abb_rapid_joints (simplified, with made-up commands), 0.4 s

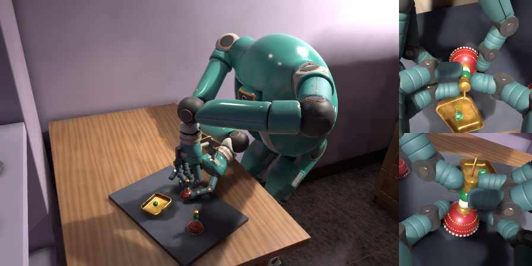R joints 83 -4 -68 79 -20 -81 155, 536 246 37, 91 24 -33, 32 -92 22, 46, tips 0 -25 145, 12 57 147, -12 19 147. L joints 107 74 -78 100 -85 83 143, 533 248 61, 0 0 -100, -3 100 0, 7, tips 0 13 129, 12 -10 130, -12 -12 130. Torso joints 374. Base. Camera 902 924 663, -44 -75 -49, -87 49 4
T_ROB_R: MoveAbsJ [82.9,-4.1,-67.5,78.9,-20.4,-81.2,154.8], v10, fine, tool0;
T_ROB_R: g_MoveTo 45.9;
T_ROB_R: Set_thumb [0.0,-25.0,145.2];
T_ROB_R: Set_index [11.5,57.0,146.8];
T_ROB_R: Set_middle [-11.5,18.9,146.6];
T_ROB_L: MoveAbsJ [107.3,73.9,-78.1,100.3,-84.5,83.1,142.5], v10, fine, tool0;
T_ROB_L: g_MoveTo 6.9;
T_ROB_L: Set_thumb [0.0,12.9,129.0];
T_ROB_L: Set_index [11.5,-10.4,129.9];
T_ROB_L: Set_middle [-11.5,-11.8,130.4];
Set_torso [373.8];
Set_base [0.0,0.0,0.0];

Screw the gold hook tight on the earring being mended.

T_ROB_R: MoveAbsJ [83.2,-4.0,-67.3,79.2,-20.3,-81.5,154.5], v10, fine, tool0;
T_ROB_R: g_MoveTo 42.2;
T_ROB_R: Set_thumb [0.0,-24.0,144.9];
T_ROB_R: Set_index [11.5,57.4,146.7];
T_ROB_R: Set_middle [-11.5,16.7,145.8];
T_ROB_L: MoveAbsJ [107.7,74.5,-78.0,99.6,-84.0,83.4,89.6], v20, fine, tool0;
T_ROB_L: g_MoveTo 2.8;
T_ROB_L: Set_thumb [0.0,11.3,127.3];
T_ROB_L: Set_index [11.5,-8.9,128.7];
T_ROB_L: Set_middle [-11.5,-9.7,128.4];
Set_torso [371.2];
